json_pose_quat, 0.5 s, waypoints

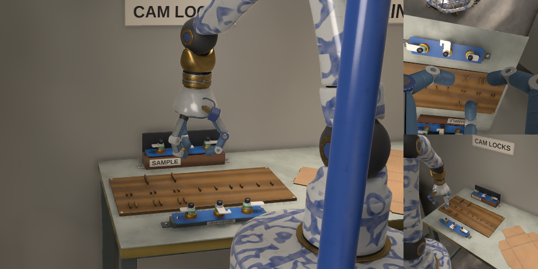R 434 63 157, 1 1 -100, 64 77 2, 49, tips 0 -33 134, 28 16 133, -29 16 134. Base. Camera -553 733 621, 77 -54 -33, -56 -83 3
{"arm": {"position": [0.434, 0.063, 0.157], "rotation": [0.004, 0.342, 0.940, 0.009], "gripper": 0.049, "thumb": [0.000, -0.033, 0.134], "index": [0.028, 0.016, 0.133], "middle": [-0.029, 0.016, 0.134]}, "base": [0.000, 0.000, 0.000]}

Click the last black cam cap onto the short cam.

{"arm": {"position": [0.434, 0.063, 0.172], "rotation": [0.002, 0.342, 0.940, 0.008], "gripper": 0.050, "index": [0.028, 0.017, 0.133]}}
